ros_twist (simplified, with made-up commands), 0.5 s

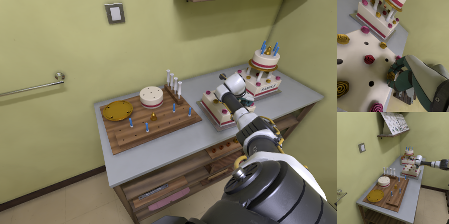R 303 -785 112, -1 -1 -100, -27 -96 1, 19, tips 16 30 124, 24 64 125, 6 63 125, -10 43 56, -22 42 51. Base. Head -41 44. Camera 53 -61 717, 54 -47 -70, -66 -76 0

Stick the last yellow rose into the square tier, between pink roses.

twist: {linear: {x: 0.000, y: 0.000, z: 0.000}, angular: {x: 0.00, y: 0.00, z: 0.00}}
gripper: {position: 0.025}
thumb: {thumb_x: -0.002, thumb_y: -0.035, thumb_z: 0.009}
index: {index_x: 0.002, index_y: 0.023, index_z: 0.004}
middle: {middle_x: 0.001, middle_y: 0.021, middle_z: 0.004}
ring: {ring_x: 0.000, ring_y: 0.000, ring_z: 0.000}
little: {little_x: 0.000, little_y: 0.000, little_z: 0.000}
cmd_vel: {linear: {x: 0.000, y: 0.000}, angular: {z: 0.000}}
head: {pan: 0.00, tilt: 0.00}
